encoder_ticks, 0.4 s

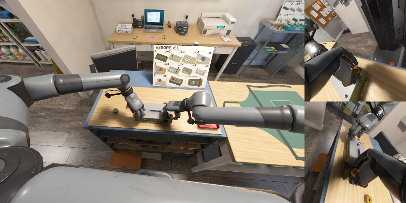R joints 63 69 -93 127 53 -29 19, 448 -67 81, 0 -1 -100, 39 92 -1, 33, tips 17 22 123, 26 71 124, 6 72 125, -13 40 66. L joints 60 65 -75 108 117 -64 -82, 445 139 81, 0 0 -100, 57 82 0, 34, tips 17 -22 123, 26 -72 124, 6 -72 124, -13 -40 66. Torso joints 748. Base. Head 6 53. Camera 124 8 644, 60 6 -80, 10 -99 0
2761,2833,990,3493,2653,1722,2259,33,17,22,123,26,71,124,6,72,125,-13,40,66,2734,2784,1191,3275,3374,1314,1110,34,17,-22,123,26,-72,124,6,-72,124,-13,-40,66,748,0,0,2048,2116,2652

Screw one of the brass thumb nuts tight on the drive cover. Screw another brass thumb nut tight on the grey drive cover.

2898,2778,969,3388,3243,1671,1568,33,17,22,123,26,71,124,6,72,125,-13,40,66,2705,2889,1163,3406,3267,1552,1423,34,17,-22,123,26,-71,125,6,-72,124,-13,-40,66,747,0,0,2048,2116,2652
